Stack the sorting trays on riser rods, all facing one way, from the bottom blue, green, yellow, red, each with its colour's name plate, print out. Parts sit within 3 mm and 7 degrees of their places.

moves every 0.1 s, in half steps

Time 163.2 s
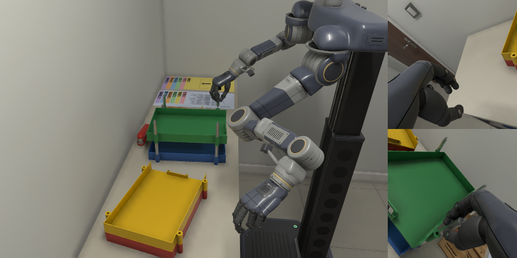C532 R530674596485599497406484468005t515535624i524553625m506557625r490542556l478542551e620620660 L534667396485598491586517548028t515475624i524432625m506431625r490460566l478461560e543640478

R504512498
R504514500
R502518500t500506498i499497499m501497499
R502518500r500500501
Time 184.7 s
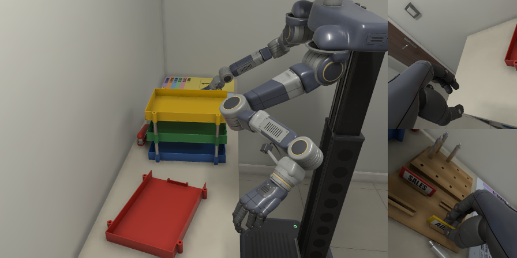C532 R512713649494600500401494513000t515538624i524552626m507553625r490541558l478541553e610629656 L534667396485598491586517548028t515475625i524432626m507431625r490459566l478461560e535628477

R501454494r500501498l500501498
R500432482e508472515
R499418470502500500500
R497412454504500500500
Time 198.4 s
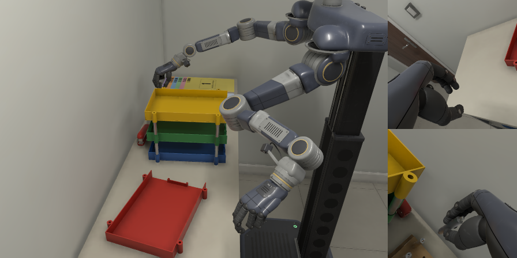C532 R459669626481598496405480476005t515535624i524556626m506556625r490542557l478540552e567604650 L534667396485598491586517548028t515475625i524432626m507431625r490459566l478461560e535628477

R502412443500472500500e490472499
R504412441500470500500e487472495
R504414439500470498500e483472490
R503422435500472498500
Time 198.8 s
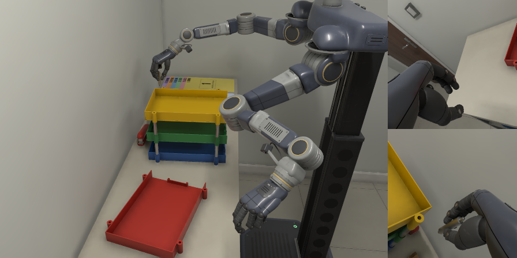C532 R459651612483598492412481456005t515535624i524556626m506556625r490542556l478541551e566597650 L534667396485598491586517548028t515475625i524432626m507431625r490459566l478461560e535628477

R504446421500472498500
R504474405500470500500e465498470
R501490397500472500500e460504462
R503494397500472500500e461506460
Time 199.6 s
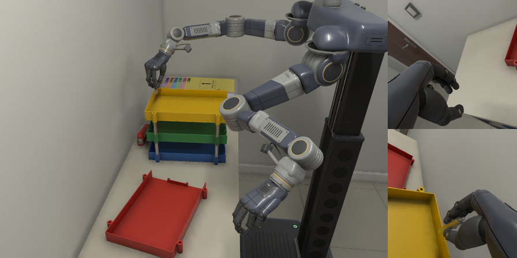C532 R460645569489598487439483423005t515535624i524556626m506556625r490542556l478541551e550597633 L534667396485598491586517548028t515475625i524432626m507431625r490459566l478461560e535628477

R505496399500472500500e460508432
R505496397500472500500e462508424
R503496399500474500500e463506416
R504498407500476500500e467502415
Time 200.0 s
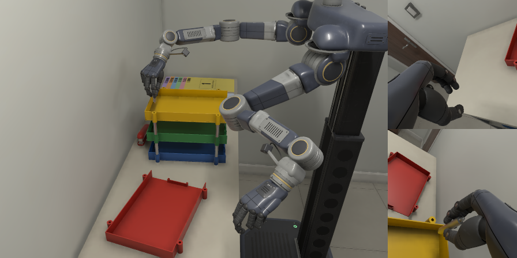C532 R460644546492599485456483412005t515535624i524556626m506556625r490542556l478541551e542598618 L534667396485598491586517548028t515475625i524432626m507431625r490459566l478461560e535628477

R505508435500482500500
R502516466500490502500
R503512490
hold
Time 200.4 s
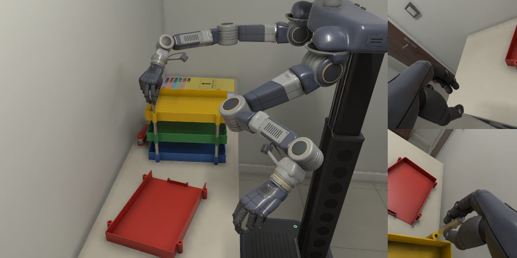C532 R460647539493599485462483409005t515535624i524556626m506556625r490542556l478541551e539599608 L534667395485598492586517548028t515475625i524432626m507431625r490459566l478461560e535628477

R504498504500500500500
hold
hold
hold
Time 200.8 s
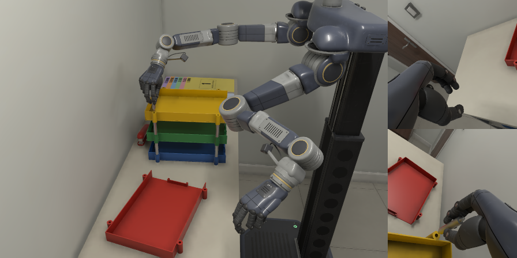C532 R460647539493599485462484409005t515535624i524556626m506556625r490542556l478541551e539599608 L534667395485598492586517548028t515475625i524432626m507431625r490459566l478461560e535628477

hold
R503498506
R503498508
hold
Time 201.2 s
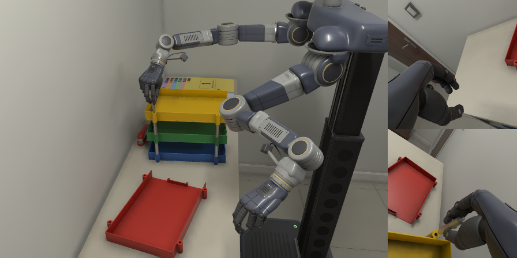C532 R460647539493599485462484409005t515535624i524556626m506556625r490542556l478541551e539599608 L534667396485598492586517548028t515475625i524432626m507431625r490459566l478461560e535628477

R504498504
hold
hold
R504506502500500502500
R504512502500500504500
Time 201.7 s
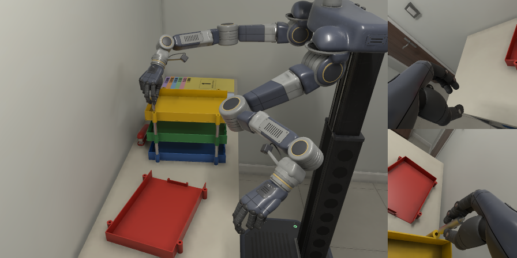C532 R460648539492599485462483409005t515535624i524556626m506556625r490542556l478541551e539600609 L534667395485599492586517548028t515475625i524432626m507431625r490459566l478461560e535628477

R504516504500500504500
R504516504
R504516502
R504516502
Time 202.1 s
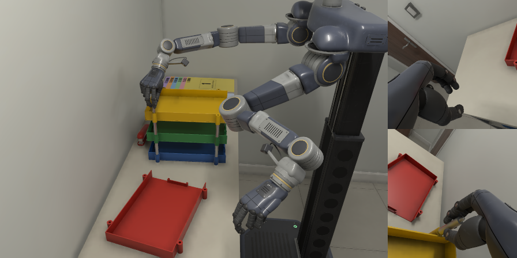C532 R460652539491599485463483409005t515535624i524556626m506556625r490542556l478541551e540602609 L534667396485598492586517548028t515475625i524432626m507431625r490459566l478461560e535628477

R504512502
hold
hold
Rt501505499i499496499m500499500
Rt500499500i500499500m500499500
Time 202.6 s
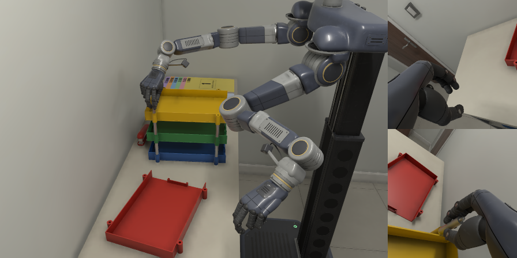C532 R460653539491598485463483409006t515535624i524556626m506556625r490542556l478541551e540603609 L534667395485598492586517548028t515475625i524432626m507431625r490459566l478461560e535628477

Rt500498500i500501500m500501500
Rt500497500i500503500m500503500
Rt500497500i500504500m500505500
Rt500493500i500510500m500509500r500499502l500499501
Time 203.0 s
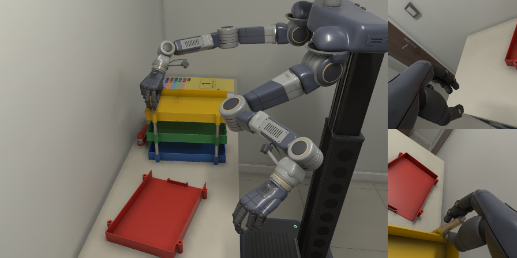C532 R460653539491599485463483409012t514532624i524559626m506559625r490542556l478541551e540603609 L534667395485599492586517548028t515475625i524432626m507431625r490459566l478461560e535628477

Rt501495500i500508500m500507500r500497503l501497503
Rr500499506l501499505
Rr500500504l501499504
Rr500499503
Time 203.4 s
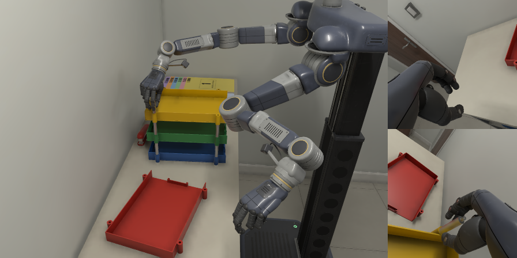C532 R460653539491599485463483409024t515527624i524567626m506566625r490540562l479539556e540603609 L534667395485598492586517548028t515475625i524432626m507431625r490459566l478461560e535628477

Ri500499500r500500502l500500502
Rr500500502l500500502
R504492502r500500502
R504486502r500500502l500500502
R504476504
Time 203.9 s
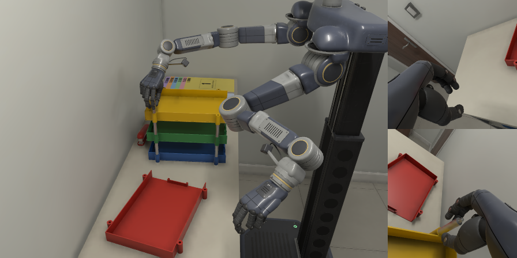C532 R460651539491599485463483409024t515527624i524566626m506566625r490540565l478539559e540602609 L534667395485599492586517548028t515475625i524432626m507431625r490459566l478461560e535628477

R504464504r500500501
R502452502e496468496
R502442502
R506446519500504500500
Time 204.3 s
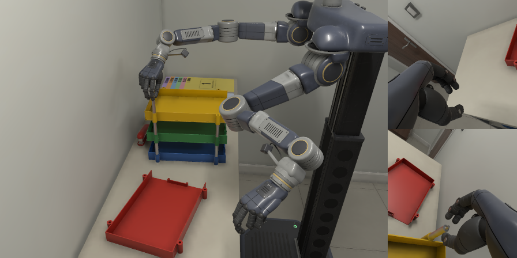C532 R460641540491598485462483409024t515527624i524566626m506566625r490540566l478539559e539596610 L534667395485599492586517548028t515475625i524432626m507431625r490459566l478461560e535628477

R510460553500512500500
R511484583498518500500
R513508599498522500500e535504579
R515522603498524498500e540508576
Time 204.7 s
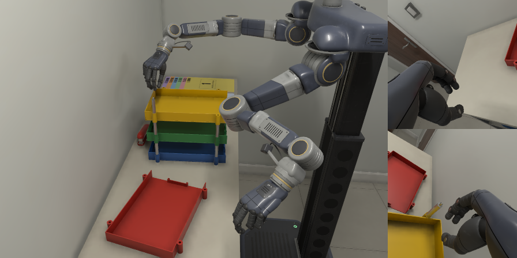C532 R462638555489598486452483414024t515527624i524566626m506566625r490540566l478539559e545595625 L534667396485599492586517548028t515475625i524432626m507431625r490459566l478461560e535628477

R515526601498524498500e544510570
R513528599500524500500e541512560
R513526599500524500500e546512557
R515528601500524500500e548512553
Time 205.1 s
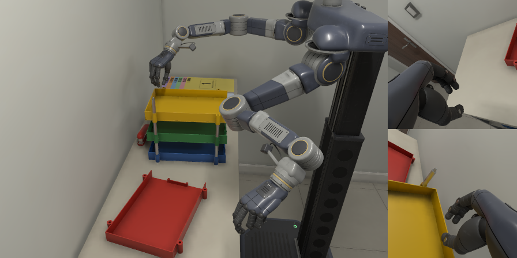C532 R464644577487598488437482425024t515527624i524566626m506566625r490540566l478539559e555597640 L534667396485599492586517548028t515475625i524432626m507431625r490459566l478461560e535628477

R513528601498524500500e545516545
R513528601498524500500e547514541
R513528601500524500500e544514535
R512536595500524500500e537516528
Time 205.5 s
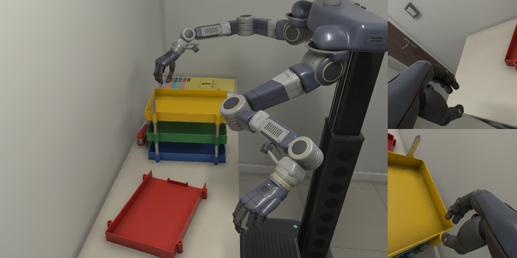C532 R467652602484598489422481440024t515527624i524566626m506566625r490540566l478539559e565600649 L534667396485598491586517548028t515475625i524432626m507431625r490459566l478461560e535628477

R511550587498524500500e537526522
R510564575498524500500e530532515
R509578561500524500500
R508588551500524502500
